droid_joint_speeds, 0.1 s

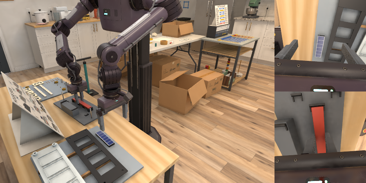R joints 50 23 -92 80 -64 -33 52, 389 -66 41, 0 0 -100, -100 2 0, 23. L joints 84 54 -115 78 -60 2 21, 499 379 156, 0 0 -100, 100 -7 0, 110. Torso joints 851. Base. Camera 913 873 618, -67 -59 -46, -66 76 -1

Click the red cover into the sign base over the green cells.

[0.00, 0.00, 0.00, 0.00, 0.00, 0.00, 0.00, 0.66, 0.00, 0.00, 0.00, 0.00, 0.00, 0.00, 0.00, 0.00, 0.000, 0.000, 0.000, 0.00]
